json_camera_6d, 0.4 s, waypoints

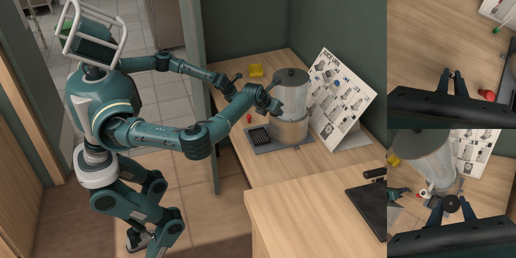R 311 -70 1349, 53 25 81, 72 38 -59, 39. L 249 -126 1763, 60 44 67, 43 54 -73, 13. Base. Camera 1080, -12 -77 -63
{"right": {"position": [0.311, -0.070, 1.349], "rotation": [0.449, -0.893, -0.025, 0.717, 0.376, -0.587], "gripper": 0.039}, "left": {"position": [0.249, -0.126, 1.763], "rotation": [0.681, -0.720, -0.134, 0.426, 0.539, -0.727], "gripper": 0.013}, "base": [0.000, 0.000, 0.000]}

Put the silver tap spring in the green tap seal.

{"right": {"position": [0.310, -0.070, 1.349], "rotation": [0.447, -0.894, -0.024, 0.718, 0.374, -0.587], "gripper": 0.000}, "left": {"position": [0.232, -0.172, 1.726], "rotation": [0.676, -0.724, -0.136, 0.430, 0.537, -0.725], "gripper": 0.009}, "base": [0.000, 0.000, 0.000]}
